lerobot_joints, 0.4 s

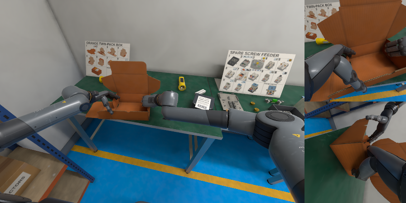R joints 72 34 -87 90 39 -22 -6, 640 113 844, 65 8 -76, -8 100 4, 8, tips 16 37 121, 25 61 123, 6 62 123, -14 62 121. L joints 6 80 -18 116 70 -36 53, 571 311 881, 8 -51 -85, -99 -14 -1, 96, tips 17 16 120, 29 -107 123, 6 -110 123, -18 -111 119. Torso joints 593. Base. Head 9 43. Camera 131 12 1353, 72 12 -68, 16 -99 0
{"right_j1.pos": 71.5, "right_j2.pos": 34.0, "right_j3.pos": -87.3, "right_j4.pos": 89.8, "right_j5.pos": 39.0, "right_j6.pos": -22.3, "right_j7.pos": -6.5, "right_grip.pos": 8, "right_thumb_x.pos": 15.7, "right_thumb_y.pos": 37.3, "right_thumb_z.pos": 120.9, "right_index_x.pos": 24.9, "right_index_y.pos": 61.5, "right_index_z.pos": 123.2, "right_middle_x.pos": 5.6, "right_middle_y.pos": 62.2, "right_middle_z.pos": 123.2, "right_ring_x.pos": -13.9, "right_ring_y.pos": 62.4, "right_ring_z.pos": 121.1, "left_j1.pos": 5.8, "left_j2.pos": 80.1, "left_j3.pos": -18.4, "left_j4.pos": 116.1, "left_j5.pos": 69.8, "left_j6.pos": -35.8, "left_j7.pos": 52.9, "left_grip.pos": 100, "left_thumb_x.pos": 16.8, "left_thumb_y.pos": 16.1, "left_thumb_z.pos": 120.2, "left_index_x.pos": 29.2, "left_index_y.pos": -107.4, "left_index_z.pos": 122.9, "left_middle_x.pos": 5.6, "left_middle_y.pos": -110.3, "left_middle_z.pos": 123.4, "left_ring_x.pos": -18.3, "left_ring_y.pos": -110.5, "left_ring_z.pos": 119.4, "t1.pos": 592.5, "forward.pos": 0.0, "left.pos": 0.0, "turn_left.pos": 0.0, "pan.pos": 9.1, "tilt.pos": 43.0}

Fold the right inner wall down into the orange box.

{"right_j1.pos": 69.9, "right_j2.pos": 33.5, "right_j3.pos": -86.3, "right_j4.pos": 89.6, "right_j5.pos": 35.1, "right_j6.pos": -24.5, "right_j7.pos": -5.3, "right_grip.pos": 0, "right_thumb_x.pos": 18.3, "right_thumb_y.pos": 48.7, "right_thumb_z.pos": 116.4, "right_index_x.pos": 24.9, "right_index_y.pos": 54.7, "right_index_z.pos": 120.7, "right_middle_x.pos": 5.6, "right_middle_y.pos": 58.2, "right_middle_z.pos": 121.1, "right_ring_x.pos": -13.9, "right_ring_y.pos": 58.3, "right_ring_z.pos": 120.1, "left_j1.pos": 6.4, "left_j2.pos": 79.8, "left_j3.pos": -19.0, "left_j4.pos": 115.4, "left_j5.pos": 71.2, "left_j6.pos": -36.6, "left_j7.pos": 52.4, "left_grip.pos": 100, "left_thumb_x.pos": 16.6, "left_thumb_y.pos": 15.2, "left_thumb_z.pos": 120.3, "left_index_x.pos": 29.3, "left_index_y.pos": -109.0, "left_index_z.pos": 121.7, "left_middle_x.pos": 5.6, "left_middle_y.pos": -113.8, "left_middle_z.pos": 121.9, "left_ring_x.pos": -17.3, "left_ring_y.pos": -99.1, "left_ring_z.pos": 121.9, "t1.pos": 592.3, "forward.pos": 0.0, "left.pos": 0.0, "turn_left.pos": 0.0, "pan.pos": 9.3, "tilt.pos": 42.9}
